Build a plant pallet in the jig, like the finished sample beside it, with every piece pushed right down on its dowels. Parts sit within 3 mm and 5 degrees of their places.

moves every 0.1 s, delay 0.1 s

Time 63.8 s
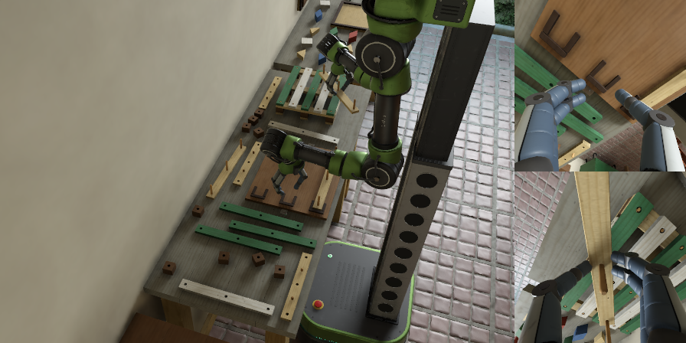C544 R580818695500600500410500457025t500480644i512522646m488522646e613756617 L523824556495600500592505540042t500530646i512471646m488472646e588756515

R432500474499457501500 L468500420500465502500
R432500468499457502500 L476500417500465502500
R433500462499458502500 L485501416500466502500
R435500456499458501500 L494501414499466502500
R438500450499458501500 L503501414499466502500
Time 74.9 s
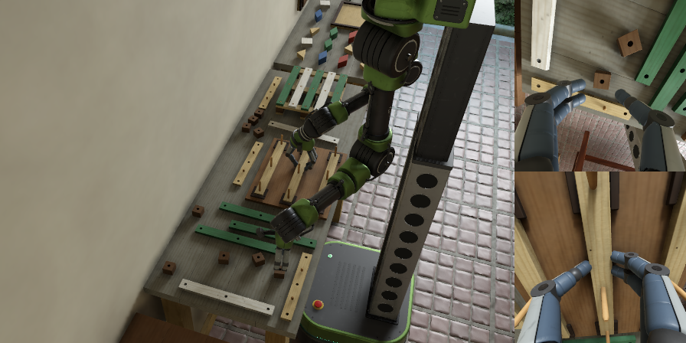C544 R540838602503600498595497469025t500479643i512522646m488522646e626754638 L517824484493600494509507599042t500530646i512471646m488472646e583756527

hold
hold
R501502502t500519493i500482494m500482494 L498510500502502497500
R501500502t500504499i500495499m500496499 L497520499505504494500
R501499502t500499500i500501500m500501500 L497530499505504493500
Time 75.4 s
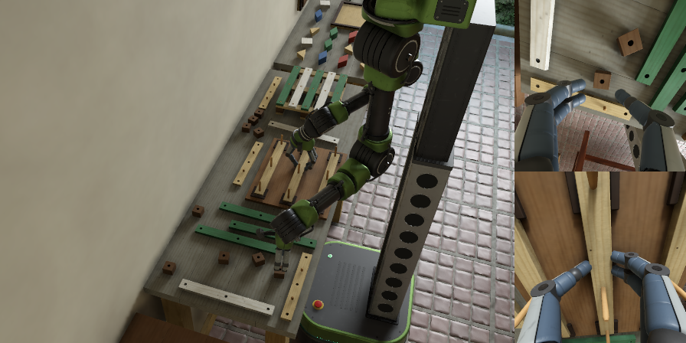C544 R540838602503600498595497469026t500479643i512522646m488522646e626754638 L517826484494600495510506599042t500530646i512471646m488472646e582756527

R501499501t500498500i500502500m500502500 L498533499504503494500
Rt500497500i500503500m500503500 L500530500502502497500
L501523501t500496500i500504500m500503500
Rt500498500 L501515501t500488500i500512500m500511500
L501508501t500491500i500508500m500508501
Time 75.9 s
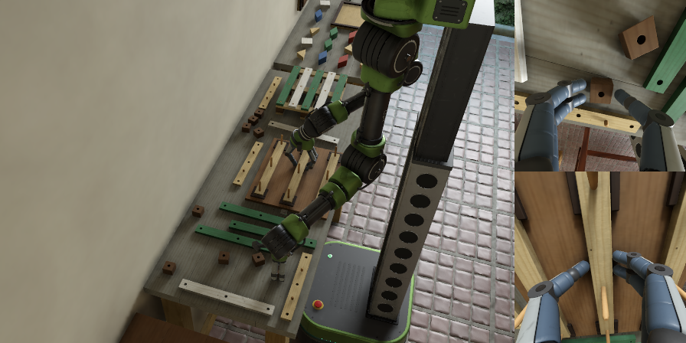C544 R540838603503600498595496469033t500475644i512526646m488526646e627754638 L517838483500600500514500599038t500528646i512473646m488473646e576757521

Rt500498501i500501500m500501500 Lt500491498i500506499m500506499
Rt500497501i500502500m500502500 Lt500480491i500515494m500515494
Rt500497501 Lt500469484i500524490m500524490
Rt500497501 Lt500469484i500525490m500525490
Rt500497501 Lt500469484i500527489m500527489
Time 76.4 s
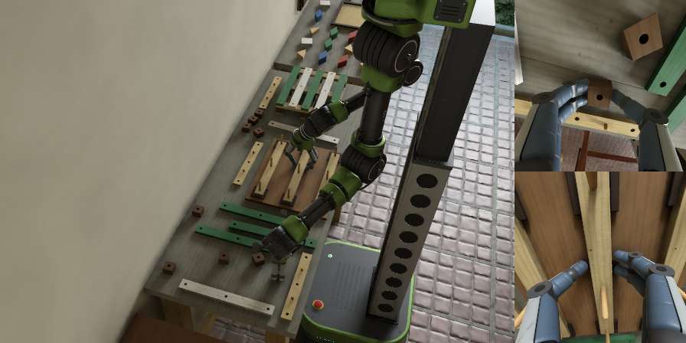C544 R540838603503600498595497469037t500473644i512528646m488528646e627754638 L517839483500600500514500599026t500521644i512478646m488478646e576757521

Rt500497501
R500491501t500491501i500505500m500505500 L499491499
R500475502500501500500t500489501 L495475499498499502500
R494459511500503500500t500493500 L484459503497499503500
R485450525500505500500t500499500i500502500 L470450513496499505500
R474455541500506501500t500502500 L461453530498501504500
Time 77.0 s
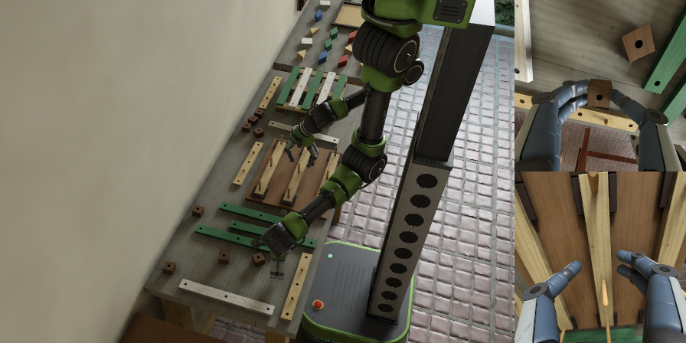C544 R539832603503600498595497468052t500463646i512532646m488532646e628753638 L515833483499600498513502599025t500520644i512478646m488478646e577757522

R466466554501507501500 L460463548500504501500
R460480561501507501500 L466475564502506498500
R457490566501508501500 L476485574502507496500
R456496567501508501500 L487492579502507496500
R456498568502508501500 L498496582501506498500
